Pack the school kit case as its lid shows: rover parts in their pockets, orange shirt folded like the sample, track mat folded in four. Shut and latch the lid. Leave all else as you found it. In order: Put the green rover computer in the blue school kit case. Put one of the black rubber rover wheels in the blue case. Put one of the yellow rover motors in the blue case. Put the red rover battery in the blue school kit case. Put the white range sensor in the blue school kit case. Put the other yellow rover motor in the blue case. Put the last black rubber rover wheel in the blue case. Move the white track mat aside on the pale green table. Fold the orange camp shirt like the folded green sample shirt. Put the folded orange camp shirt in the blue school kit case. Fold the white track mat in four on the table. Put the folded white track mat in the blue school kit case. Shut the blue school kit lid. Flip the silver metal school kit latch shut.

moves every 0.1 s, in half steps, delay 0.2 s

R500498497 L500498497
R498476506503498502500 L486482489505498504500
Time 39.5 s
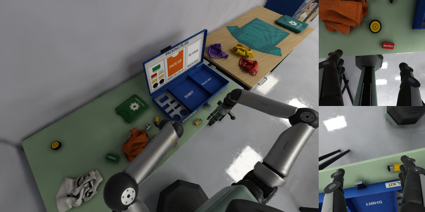C558 R615730377500600501415500447126t500425645i523574647m500574647r477574647e659631321 L513710320500600499585500553126t500576645i523426647m500426647r477426647e476621255

R496444519508496506500 L461456478513498510500
R493422522511494508500 L447438467519496512500e486448429
R492416524512494507500 L442436464520496513500e491448423
R494418528511496508500 L443436467519496514500
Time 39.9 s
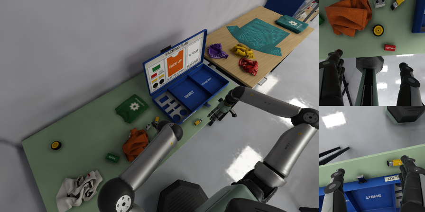C558 R614720381496600506417499445126t500425645i523574647m500574647r477574647e660629318 L506702316495600508584500554126t500576645i523426647m500426647r477426647e473614245

R494420531511496508500 L443438472518496513500
R493420532511494508500 L443438472518496513500
R493420530511494508500 L443438469516494515500
R495420526512494507500 L444438468516494515500
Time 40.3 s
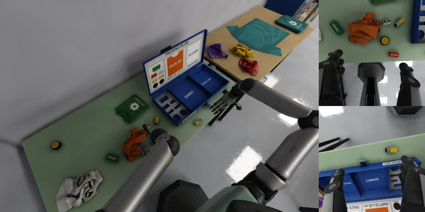C558 R612702388489598514419499441126t500425645i523574647m500574647r477574647e659624313 L493688311484596522582501557126t500576645i523426647m500426647r477426647e469608229

R495422526512494507500 L446440469519496514500
R494420528511494508500 L444438468519496514500
R494420528511494508500 L443438469518496513500e492490434
R493420530511496508500 L443440469518496513500
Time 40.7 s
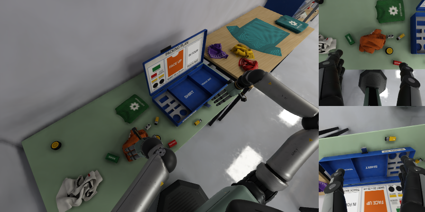C558 R611685395482596521422499437126t500425645i523574647m500574647r477574647e657619310 L481675305473590534580501560126t500576645i523426647m500426647r477426647e465605213

R493420530511496508500 L444440468519494514500
R494440521509496504500 L443438469519494514500
R498474506506498502500 L443438469519496514500
L445440471518496513500
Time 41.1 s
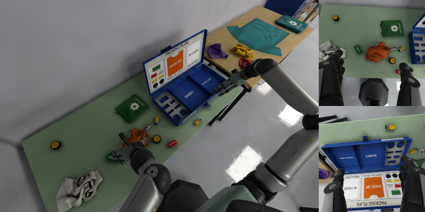C558 R610669401476593528424500435126t500425645i523574647m500574647r477574647e652614309 L468661299463581545578501563126t500576645i523426647m500426647r477426647e463605199

L446440469516494515500e494508448
R500498497 L461456478513496512500e498504463
L483480490506498505500e499502484
hold
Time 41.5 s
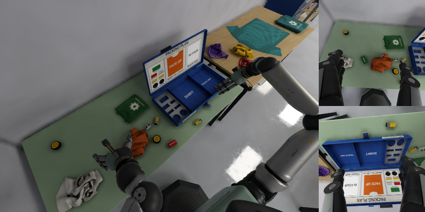C558 R610668401476593529424500435126t500425645i523574647m500574647r477574647e653614309 L457650294455572553576500565126t500576645i523426647m500426647r477426647e461606190

hold
hold
L501498496
hold
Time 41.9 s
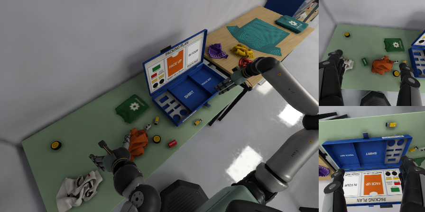C558 R610668402476593529424500435126t500425645i523574647m500574647r477574647e653614309 L456648294454571553576500565126t500576645i523426647m500426647r477426647e461607187

R500496493 L500498493
L500498493
R499496494
hold
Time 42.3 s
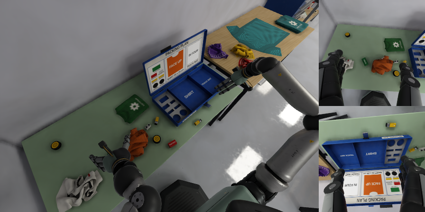C558 R610668401476593529424500435126t500425645i523574647m500574647r477574647e653614309 L456648293454571553576500565126t500576645i523426647m500426647r477426647e461607187

R500496497
hold
B504505502
B512514505
B521525509
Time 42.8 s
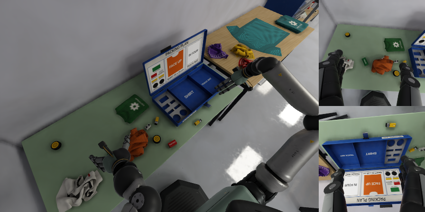C558 R609668401475593529424500435126t500425645i523574647m500574647r477574647e652614309 L456648293454571553576500566126t500576645i523426647m500426647r477426647e460607187

B529535513
B535541515
B537544515
B535543515
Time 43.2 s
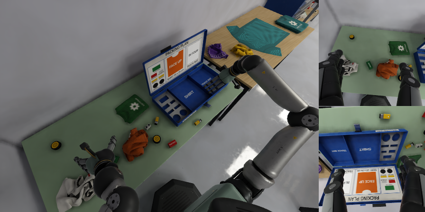C558 R583668405475593528427500432126t500425645i523574647m500574647r477574647e630614314 L434648291452571552573500568126t500576645i523426647m500426647r477426647e443607185

B531538514
B525529511
B516519508
B507508504
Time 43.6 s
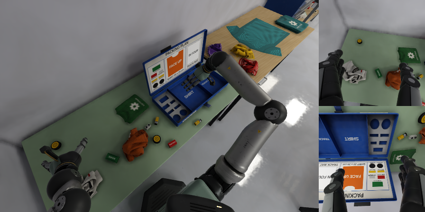C558 R553668408474593527430501429126t500425645i523574647m500574647r477574647e605614319 L408649288450571550570500571126t500576645i523426647m500426647r477426647e423607182

hold
B500500500
B501502500
B502503501
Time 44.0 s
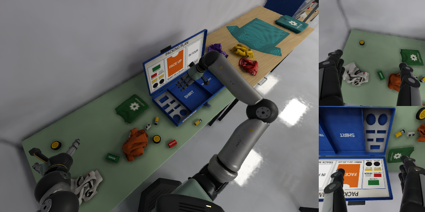C558 R551668408473593527430500428126t500425645i523574647m500574647r477574647e602614320 L407648287449571549570500572126t500576645i523426647m500426647r477426647e420607182

B503503501
B504504501
B504505501
B504505502
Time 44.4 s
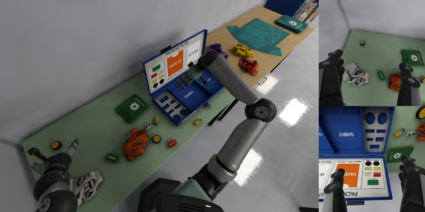C558 R547668408473593526430500428126t500425645i523574647m500574647r477574647e599614320 L404648287449571549570500572126t500576645i523426647m500426647r477426647e418607182

B504505502
B505506502
B506506502
B506507503
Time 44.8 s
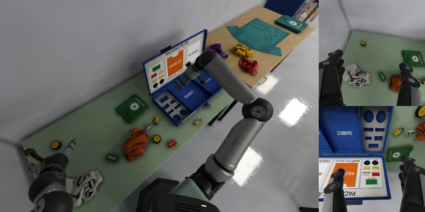C558 R544668408473593526431500428126t500425645i523574647m500574647r477574647e595614321 L401648286449571549569500572126t500576645i523426647m500426647r477426647e416607181

B506507503
B506507503
B507508503
B507508503
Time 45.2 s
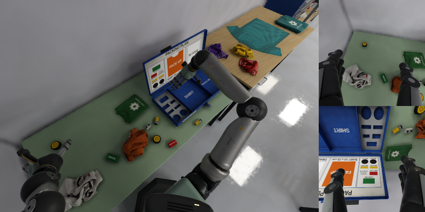C558 R538668409473593526431500427126t500425645i523574647m500574647r477574647e590614322 L396648286449571548569500573126t500576645i523426647m500426647r477426647e412607181

B507508503
B507508503
B507508502
B507508503
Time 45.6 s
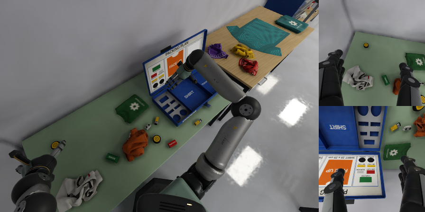C558 R531668409473593526432500427126t500425645i523574647m500574647r477574647e585614323 L391648285448571548568500573126t500576645i523426647m500426647r477426647e408607180

B506508503
B506508503
B506508503
B506507503
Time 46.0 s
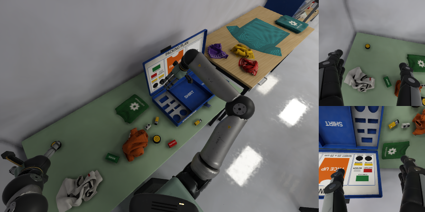C558 R525668410472593526433500426126t500425645i523574647m500574647r477574647e579614323 L386648284448571547567500574126t500576645i523426647m500426647r477426647e403607179

B506506502
B506506502
B505506502
B505506502
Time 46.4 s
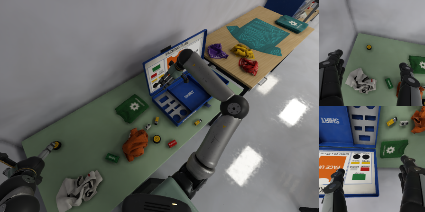C558 R520668410472593525433500425126t500425645i523574647m500574647r477574647e575614324 L381648283447571547567500575126t500576645i523426647m500426647r477426647e400607178

B504505502
B504504502
B503503501
B502503501
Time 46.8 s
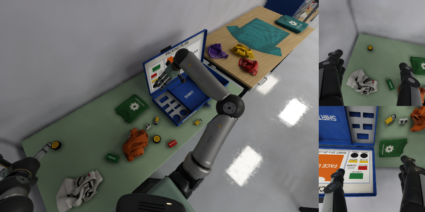C558 R515668410472593525434500425126t500425645i523574647m500574647r477574647e571614324 L378648282447571547566500575126t500576645i523426647m500426647r477426647e397607178

B502503501
hold
hold
hold
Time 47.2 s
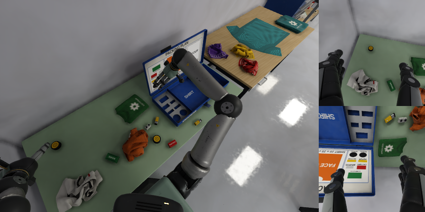C558 R514668410472593525434500425126t500425645i523574647m500574647r477574647e569614324 L376648282447571547566500575126t500576645i523426647m500426647r477426647e396607178

hold
hold
hold
hold
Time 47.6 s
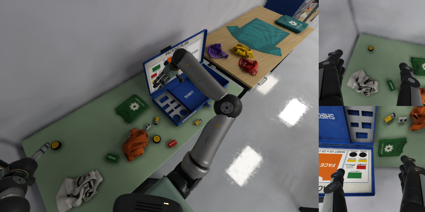C558 R514668410472593525434500425126t500425645i523574647m500574647r477574647e569614324 L376648282447571547566500575126t500576645i523426647m500426647r477426647e396607178

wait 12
Li500499500r500499500
Li500493497r500493497
Li500486493r500486493
Li500482490r500482490
Li500480487r500480487
Li500485490r500485490
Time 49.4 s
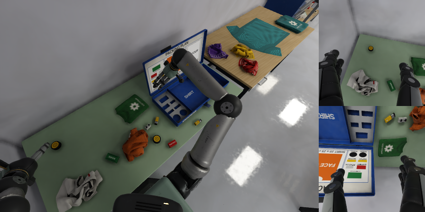C558 R514668410472593525434500425126t500425645i523574647m500574647r477574647e569614324 L376648282447571547566500575126t500576645i523413640m500426647r477413640e396607178

Li500491492r500491492
hold
Li500498498r500498498
Ri500501500r500501500 Li500498498r500498498
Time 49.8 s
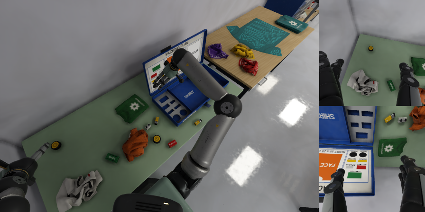C558 R514668410472593525434500425126t500425645i523574647m500574647r477574647e569614324 L376648282447571547566500575126t500576645i523400632m500426647r477400632e396607178

Ri500508497r500508497
Ri500514493r500514493
Ri500519489r500519489
Li500497498r500497498
Ri500513491r500513491
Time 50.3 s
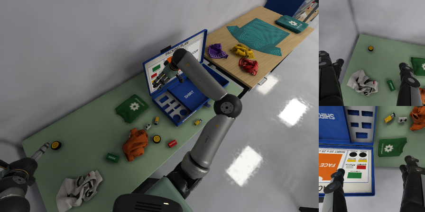C558 R514668410472593525434500425126t500425645i523587641m500574647r477587641e569614324 L376648282447571547566500575126t500576645i523402633m500426647r477402633e396607178

Ri500510492r500510492 Li500496496r500496496
Ri500507494r500507494
hold
Li500499500r500499500
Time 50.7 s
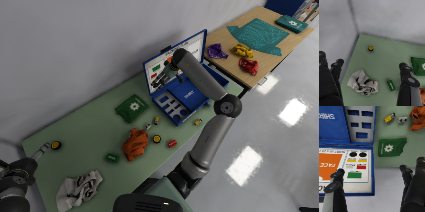C558 R514668410472593525434500425126t500424645i523601631m500574647r477601631e569614324 L376648282447571547566500575126t500576645i523399630m500426647r477399630e396607178

Li500506505r500506505
Li500516512r500516512
Li500523515r500523515
Li500516509r500516509
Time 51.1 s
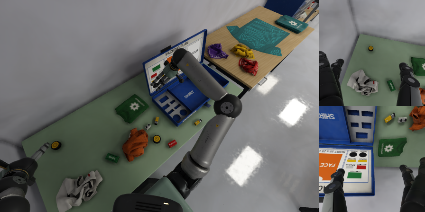C558 R514668410472593525434500425126t500424645i523602629m500574647r477602629e569614324 L376648282447571547566500575126t500576645i523406637m500426647r477406637e396607178

Li500507503r500507503
Li500500499r500500499
Li500497498r500497498
Li500497498r500497498
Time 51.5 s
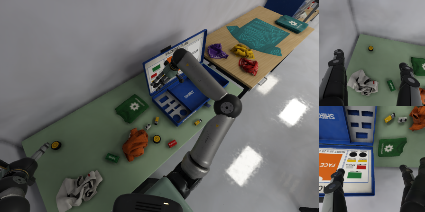C558 R514668410472593525434500425126t500424645i523602629m500574647r477602629e569614324 L376648282447571547566500575126t500576645i523427649m500426647r477427649e396607178

Ri500500501r500500501 Li500497498r500497498
Ri500494505r500494505 Li500497498r500497498
Ri500484512r500484512 Li500496497r500496497
Ri500480514r500480514 Li500496497r500496497
Ri500480510r500480510 Li500494496r500494496
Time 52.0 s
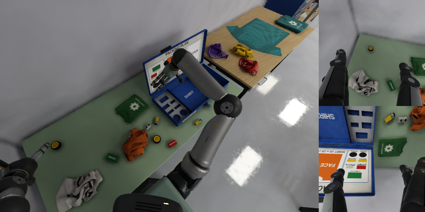C558 R514668410472593525434500425126t500424645i523594636m500574647r477594636e569614324 L376648282447571547566500575126t500576645i523430650m500426647r477430650e396607178

Li500495497r500495497
Li500494496r500494496
Li500495497r500495497
Li500494496r500494496
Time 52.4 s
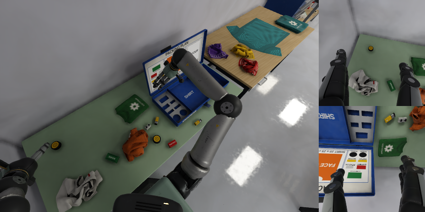C558 R514668410472593525434500425126t500424645i523573647m500574647r477573647e569614324 L376648282447571547566500575126t500576645i523430650m500426647r477430650e396607178

L494512501498500499500t500497500i500499497m500503500r500499497
L480542513493502492500t500494500i500503497m500506500r500503497
L469566524488504486500t500491500i500507497m500509500r500507497
L464576528485504484500t500490500i500506498m500510500r500506498
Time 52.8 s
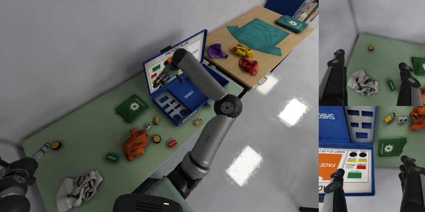C558 R514668410472593525434500425126t500424645i523574647m500574647r477574647e569614324 L375652283449573545567500575125t500572645i523432649m500430647r477432649e394608180

L463576525485504486500t500490500i500507499m500510500r500507499
L466574525487504488500t500492499i500508499m500504499r500508499e476516545
L466574525486502485500t500494499i500503499m500504499r500503499e478516549
L466574525486502485500t500500499i500503500m500503500r500503500e477520550
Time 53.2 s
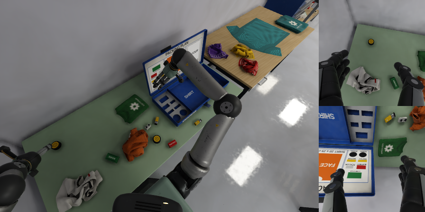C558 R514668410472593525434500425126t500424645i523574647m500574647r477574647e569614324 L367670290459583537569501573102t500561645i523441647m500441647r477441647e387612189

L465576526485504486500t500501500
L467574527487504488500t500498500
L466574525488504486500t500496501i500502500m500503500r500502500
L466576525486504485500t500499500i500500499m500501500r500500499
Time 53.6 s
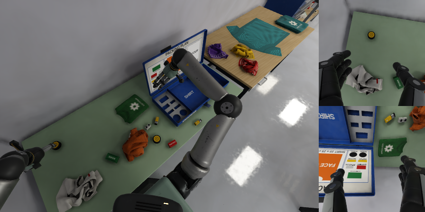C558 R514668410472593525434500425126t500424645i523574647m500574647r477574647e569614324 L360687296469591528570502571098t500560645i523444647m500444647r477444647e382617201

L466576525486502485500t500499500i500500499m500501500r500500499
L465574526487502488500m500499500
L465574526487504488500e484550574
L465576526486504485500i500500501r500500501
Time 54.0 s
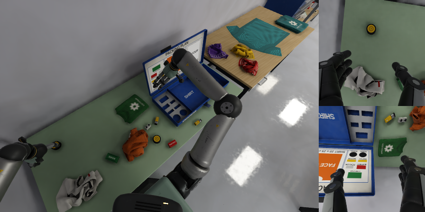C558 R514668410472593525434500425126t500424645i523574647m500574647r477574647e570614324 L352704302480596518572502569095t500558645i523445646m500445647r477445646e379624215

L465578526486502485500
L465576526487502488500
L466574525487504488500
L466574525488504486500
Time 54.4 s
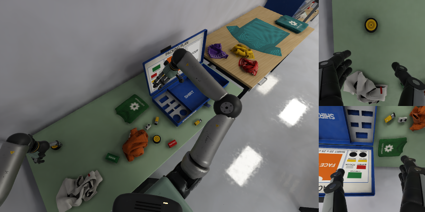C558 R514668410472593525434500425126t500424645i523574647m500574647r477574647e570614324 L345722309492599508574501567095t500557645i523444647m500445647r477444647e378636233

L471562521488502489500
L484532511
L496506502500500500500
hold
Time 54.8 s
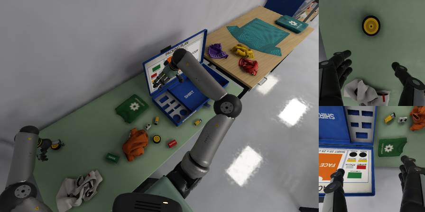C558 R514668410472593525434500425126t500424645i523574647m500574647r477574647e570614324 L339735314500600499576500565095t500557645i523444647m500445647r477444647e385650251

hold
hold
R503500500 L501500498
R508502499499502502500
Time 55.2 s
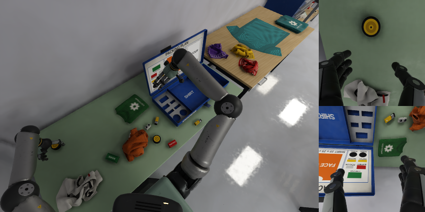C558 R514668410472593525434500425126t500424645i523574647m500574647r477574647e570614324 L339734313500600500576500565095t500557645i523444647m500445647r477444647e384650251

R517502498499506504500
R527504498498508506500
R535508497497510508500
R541512499497512508500e527514498
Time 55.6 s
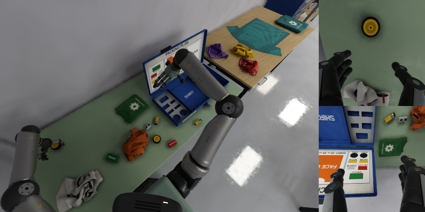C558 R517669410470592525431497427126t500424645i523574647m500574647r477574647e573616324 L339734313500600500576500565095t500557645i523444647m500445647r477444647e384649251

R545518497494512508500e531516496
R546524495492514511500e536524499
R548532493492516514500e541532499
R548538493491516516500e544540498
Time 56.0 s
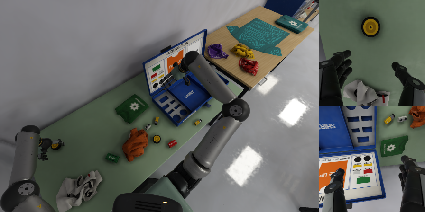C558 R527673410466591524425489435126t500424645i523574647m500574647r477574647e581621323 L339734313500600500576500565095t500557645i523444647m500445647r477444647e384649251

R543544490488516516500e544546501
R536556485484516518500e545552504
R528562483484514518500e542558504
R514570481483514520500e541566506
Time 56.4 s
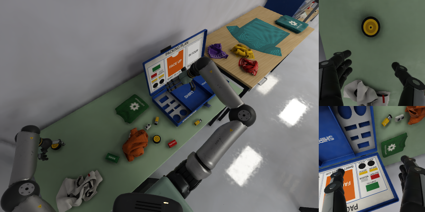C558 R536684409457588520420473446126t500424645i523574647m500574647r477574647e593631322 L339734313500600500576500565095t500557645i523444647m500445647r477444647e384649251

R498576476481512521500e536572509
R483578472479508521500
R464578468477506523500
R442578464476502522500
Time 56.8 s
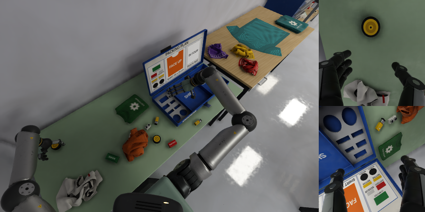C558 R536701404444582512422453458126t500424645i523574647m500574647r477574647e601647323 L339734313500600500576500565095t500557645i523444647m500445647r477444647e384650251

R421574458476498522500e497588530
R406566452477494520500e486592535
R388556443478490519500e474590541
R374546435478486516500e461586545
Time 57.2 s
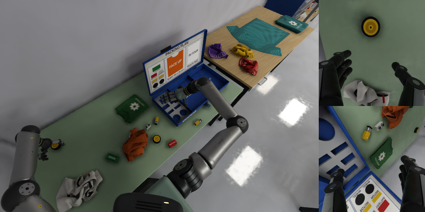C558 R519717396431572497432434468126t500424645i523574647m500574647r477574647e602667329 L339734313500600500576500565095t500557645i523444647m500445647r477444647e384650251

R360534427478482516500e445582549
R355518420482478514500e433568555
R350504409484474511500e421554555
R353492399487472508500e412542554
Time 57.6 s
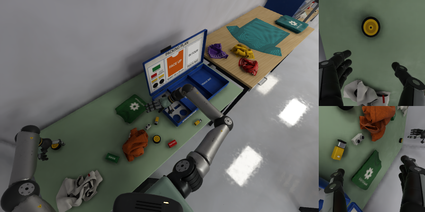C558 R489725381425562476444422472126t500424645i523574647m500574647r477574647e591683339 L339734313500600500576500565095t500557645i523444647m500445647r477444647e384650251

R356482388492470504500e403528552
R368474383496468502500e398512548
R381470375498468499500e395498543
R395470370504468495500e390484539
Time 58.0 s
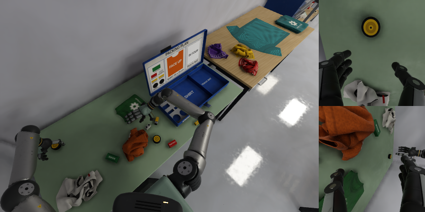C558 R457722357431557455454418466126t500424645i523574647m500574647r477574647e571689350 L339735313500600500576500565095t500557645i523444647m500445647r477444647e384649251

R409472371508468493500e387472533
R427476372512468491500e387460527
R441480375516468489500e390448517
R457486382518470486500e393436509
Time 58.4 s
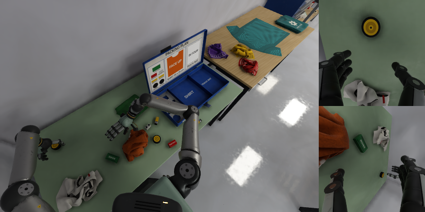C558 R436717329448563443460423451126t500424645i523574647m500574647r477574647e547683357 L339734313500600500576500565095t500557645i523444647m500445647r477444647e384649251

R471494393522474484500e398434498
R484502408525478487500e411432488
R494508418526480485500e418428483
R502512431528482486500e424426475
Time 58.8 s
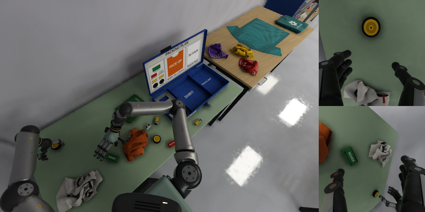C558 R429716305468577446464437431126t500424645i523574646m500574647r477574646e526669357 L339734313500600500576500565095t500557645i523444647m500445647r477444647e384649251

R508516446528484486500e431426468
R511518458529486485500e437428464
R515520471530488487500e443436462
R517520480528492489500e453436459
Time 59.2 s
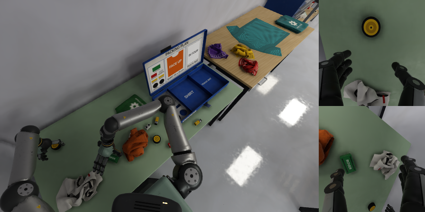C558 R430720293484591461467458416126t500424645i523574646m500574647r477574646e511652351 L339735313500600500576500565095t500557645i523444647m500445647r477444647e384649251

R520518490528494489500e459442459
R520516497527494491500e463450459
R516514502523496493500e469456461
R515510506520498493500e474462465
